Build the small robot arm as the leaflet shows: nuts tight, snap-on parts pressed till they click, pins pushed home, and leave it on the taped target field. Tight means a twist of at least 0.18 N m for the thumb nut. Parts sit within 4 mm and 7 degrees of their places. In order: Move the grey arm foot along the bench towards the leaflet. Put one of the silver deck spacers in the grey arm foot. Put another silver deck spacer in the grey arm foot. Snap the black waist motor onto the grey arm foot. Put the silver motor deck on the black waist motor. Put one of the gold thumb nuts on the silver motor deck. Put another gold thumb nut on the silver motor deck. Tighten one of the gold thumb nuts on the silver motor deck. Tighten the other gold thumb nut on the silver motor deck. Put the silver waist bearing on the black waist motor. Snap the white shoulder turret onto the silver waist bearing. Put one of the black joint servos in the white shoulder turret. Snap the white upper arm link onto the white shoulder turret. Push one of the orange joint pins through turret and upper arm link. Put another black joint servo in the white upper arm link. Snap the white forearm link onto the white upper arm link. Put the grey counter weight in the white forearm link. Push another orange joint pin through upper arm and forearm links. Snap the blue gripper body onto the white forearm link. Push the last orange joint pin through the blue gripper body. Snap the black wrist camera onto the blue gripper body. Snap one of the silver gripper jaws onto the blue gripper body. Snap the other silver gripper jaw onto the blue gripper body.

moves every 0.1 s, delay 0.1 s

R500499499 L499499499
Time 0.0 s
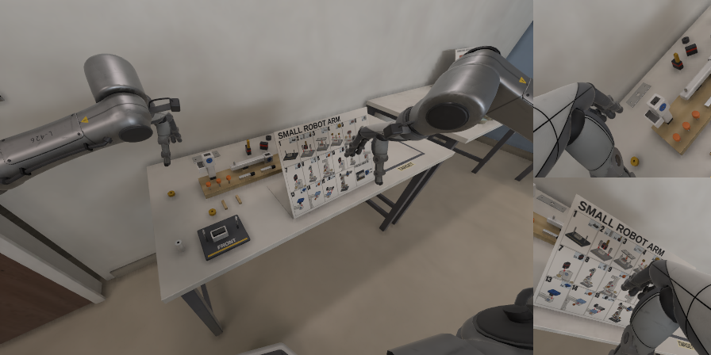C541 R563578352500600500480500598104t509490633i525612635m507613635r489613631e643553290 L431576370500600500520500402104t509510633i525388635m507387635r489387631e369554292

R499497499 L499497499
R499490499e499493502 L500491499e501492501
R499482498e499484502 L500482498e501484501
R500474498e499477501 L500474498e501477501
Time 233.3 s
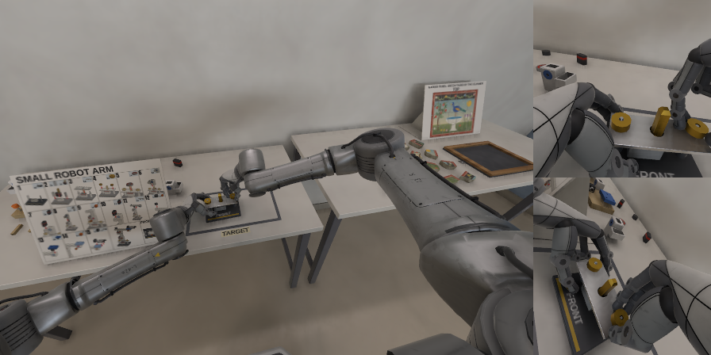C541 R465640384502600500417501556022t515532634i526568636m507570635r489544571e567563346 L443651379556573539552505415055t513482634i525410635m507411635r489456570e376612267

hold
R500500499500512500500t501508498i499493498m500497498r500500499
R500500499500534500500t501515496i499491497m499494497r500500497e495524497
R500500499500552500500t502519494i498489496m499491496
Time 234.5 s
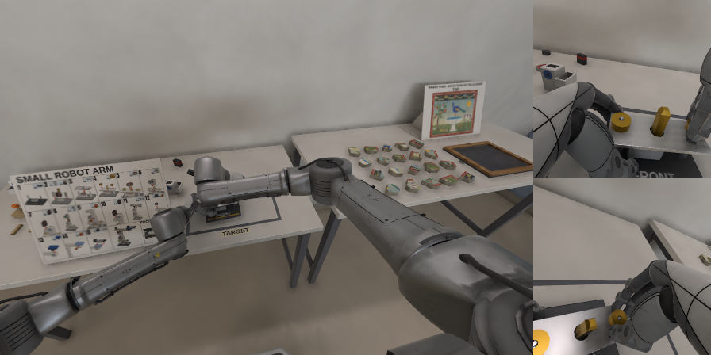C541 R465640384499600499554501584018t516533634i526567636m506566635r489544564e539581341 L443651379556573539552505415055t513482634i525410635m507412635r489456570e376612267

Rt500499500i500501500
R501500500500487499500i500501500m500501500
R500499500500466500500t500499500i500501500
R501499500500449500500t499496500i500505500m500505500e548485511
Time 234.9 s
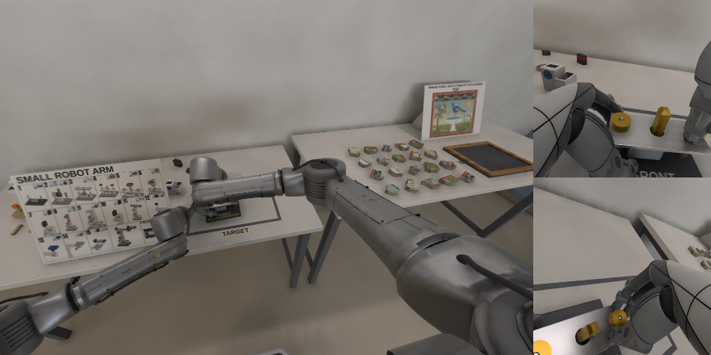C541 R465640384500600500554500584021t515531634i527569636m506568635r489544566e538581341 L443651379556573539552505415055t513482634i525410635m507412635r489456570e376612267

R502499500500443501500t499497500m500506500r500499502
R501499500500441501500i499504499m500504500r500499504e552481506
R501500499499441501500i499501499
R501499499499440501500t501505500i499493500m500495500r500500503e537475503
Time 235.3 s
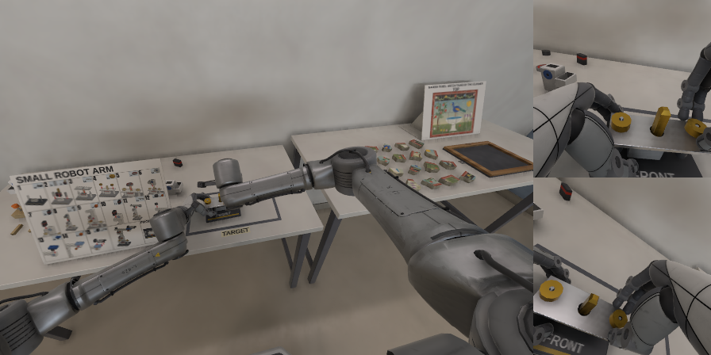C541 R465640384501600500482500598030t515528634i526573636m506574635r489543568e557574344 L443651379556573539552505415055t513482634i525410635m507411635r489456570e376612267

R501500499499440501500t501506500i500495500
R501498501500454502500t501506500i500495500m500495500
R501497501500477503500t501505500i500495500m500499500
Rt500500499i500494500
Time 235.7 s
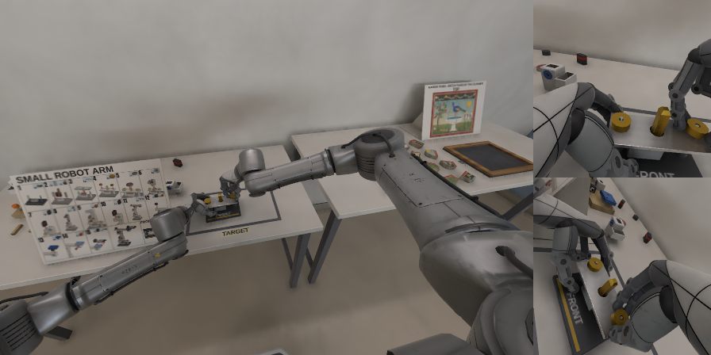C541 R465641384502600501417501556021t516532635i526568636m506570636r489543571e567563346 L443651379556574539552505415055t513482634i525410635m507411635r489456570e376612266

R500499500499499501500t501505499i499498499m500497499
R500500500499512500500t501511497i499495498m500494498r500501498
R500500500499534500500t502517495i498493497m500492497r500500497e495523497
R500500500500552500500t502517495r500500497
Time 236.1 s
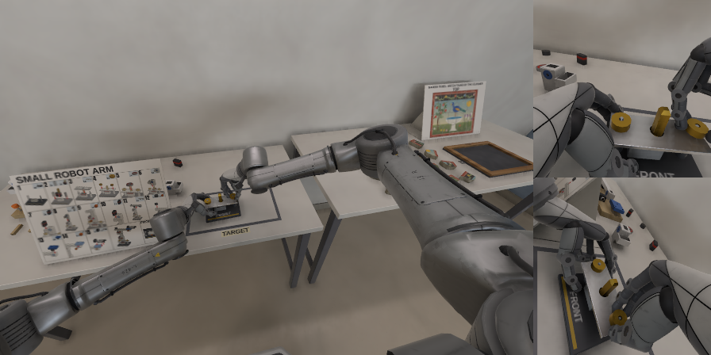C541 R465640384500600500417500556019t516533634i526567636m506568635r489543571e568563346 L443651379556573539552505415055t513482634i525410635m507411635r489456570e376612267

R500499500501559500500t501517495i498491497m500492497r500500497e471529497
R500499500501560500500t501517495m500493497r500500497
R500499500501559500500t501517495r500500497e451519496
R500499500500560499500t501517494r500501497
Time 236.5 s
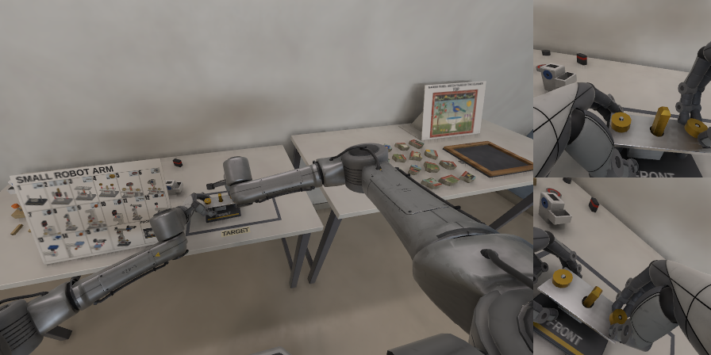C541 R465640384499600499480501598017t516534634i526567636m507568635r489544566e559575344 L443651379556573539552505415055t513482634i525410635m507411635r489456570e376612267

R500499501500559498500t501517494r500501497e439514490
R500499500500547498500t501517494r500501497
R501499499501525498500t501517495r500501497
Rt501517495
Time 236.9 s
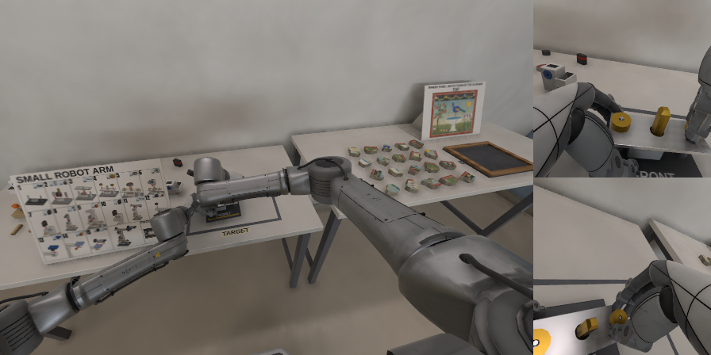C541 R465640384499600499554501584017t516534634i526566635m507567635r489545563e538581341 L443651379556573539552505415055t513482634i525410635m507412635r489456570e376612267

Rt501514496i499493498m500495498r500501499
Rt501516495i499492497m500494498r500501499
Rt501508498i499496499m500497499
R501499500t500500501i499500500m500499500r500499500
R501499500500499500500t500499500i499501500m500501500r500499501
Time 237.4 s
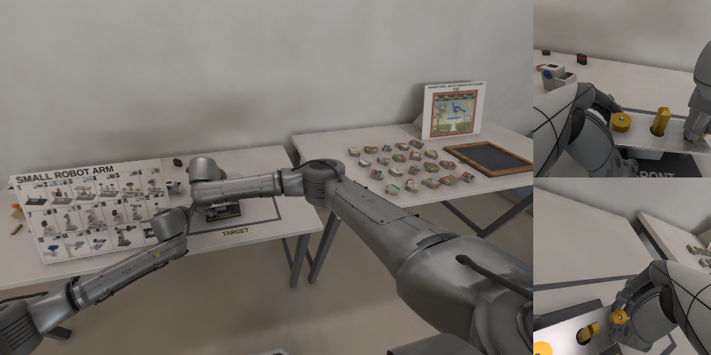C541 R465640384500600500560500580018t516533634i526567636m507568635r489546560e536581340 L443651379556573539552505415055t513482634i525410635m507412635r489456570e376612267

R501499500
R501500500500487500500t500500499i500501499m500501499
R501500500500466500500t500499500i500501500m500501500
R501499500500449500500t499496500i500504500m500504500e548485511
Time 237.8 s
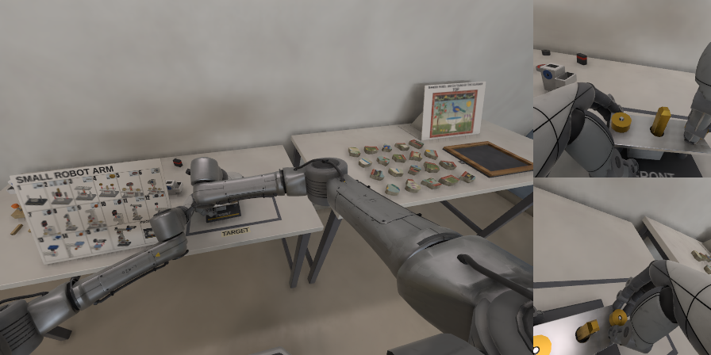C541 R465640384500600500549500587022t515531634i526569635m507570635r489545561e538581341 L443651379556573539552505415055t513482634i525410635m507412635r489456570e376612267

R502499500500442501500m500504500
R501499500500441501500i500503500m500502500r500500501e553481506
R501500499499441501500r500499505
R501499499499440501500t501505500i500496500m500496500r500498510e537475503
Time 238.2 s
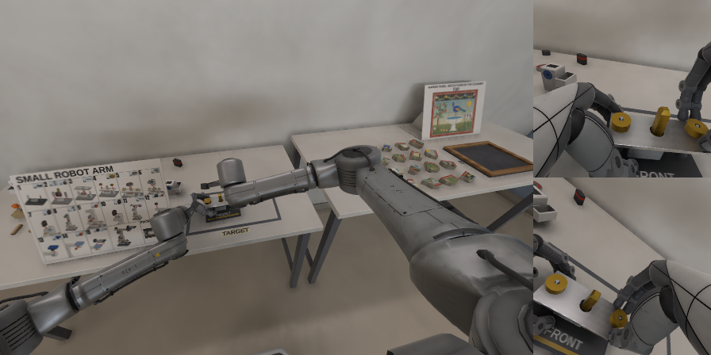C541 R465640384501600501472500596029t515528634i526573635m507573635r489545562e557575344 L443651379556573539552505415055t513482634i525410635m507412635r489456570e376612267

R501500499499440501500t501506500i500495500m500495500
R501498501500453502500i500495500
R500497501499476503500t501505500i500494500m500501500
R501498501499493502500t500500499i500497500
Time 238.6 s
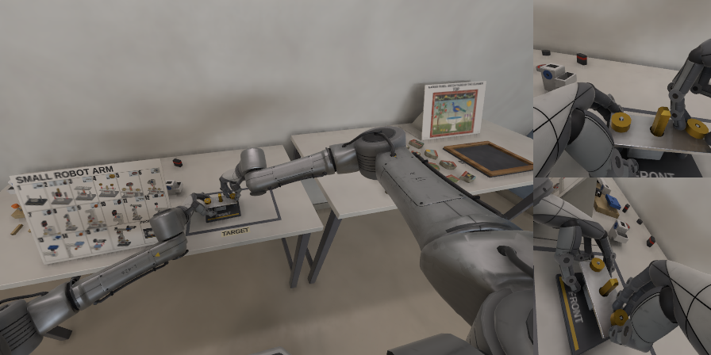C541 R465640384501600501415500553021t515532635i526569636m507569635r489543571e567563346 L443651379556573539552505415055t513482634i525410635m507411635r489456570e376612266

Rt501507498i499497499m500497499
R500500499500512500500t501512496i499495498m500493498r500500497
R500500499500534500500t501509498i499496498m500495499e495524497
R500500500500552500500t501508498r500500497
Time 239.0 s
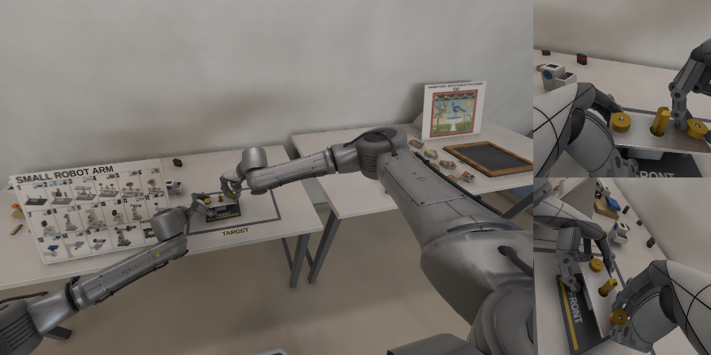C541 R465640384500600500421500561018t516533634i526568636m507568635r489543570e568563346 L443651379556573539552505415055t513482634i525410635m507411635r489456570e376612267

R500499500500559500500t501509498i499494498m500496499r500500497e471528497
R500499500501560500500t501511497m500495498r500500497
R500499500501560500500t501513497i498493498r500500497e450519496
R500499500501560499500t501515496i498492498m499494498r500501497
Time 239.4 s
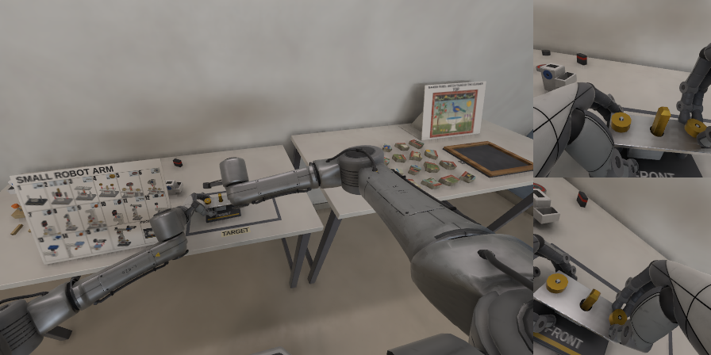C541 R465640384499600499490501599018t516533634i526567635m507568635r489543566e559575344 L443651379556573539552505415055t513482634i525410635m507411635r489456570e376612267

R500499500500559498500t501517495m499494498r500501497
R500499500500546498500t501509498i499496499m500497499r500500499e450510490
R501499499501524498500t500500499i500501500m501500500r500499502
R501499500501507499500t500499500m501501500
